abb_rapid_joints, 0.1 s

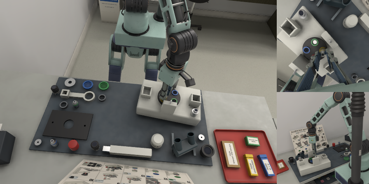R joints -4 22 23 113 -11 47 -24, 430 168 139, 0 0 -100, 84 -55 0, 23. Torso joints 356. Base. Camera 862 56 767, -56 -1 -83, -9 99 5
MoveAbsJ [-3.7,21.7,22.5,113.4,-11.0,46.9,-24.3], vmax, fine, tool0;
g_MoveTo 23.0;
Set_torso [355.6];
Set_base [0.0,0.0,0.0];

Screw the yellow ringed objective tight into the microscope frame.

MoveAbsJ [-8.9,21.0,16.4,113.4,-8.0,46.5,1.0], vmax, fine, tool0;
g_MoveTo 18.4;
